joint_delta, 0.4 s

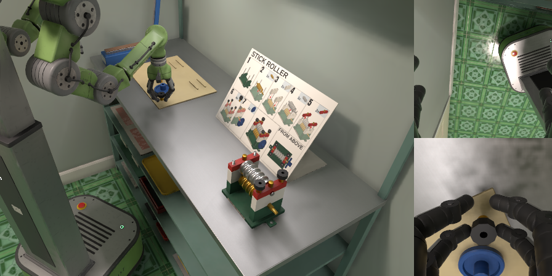R joints 2 -36 75 67 129 136 2, 420 -212 52, 0 0 -100, -57 82 0, 15, tips 19 -16 146, 18 15 146, -18 21 147, -18 -21 147. L joints 10 -38 95 62 75 -165 133, 418 257 161, 0 0 -100, -38 -92 0, 126, tips 18 74 147, 18 -74 147, -18 -74 147, -18 74 147. Torso joints 708. Base. Camera -535 -936 809, 68 36 -63, 48 -88 2

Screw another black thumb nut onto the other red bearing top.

R499482560487458558459505t500498501i500503501m500494499r500504499 B500500500
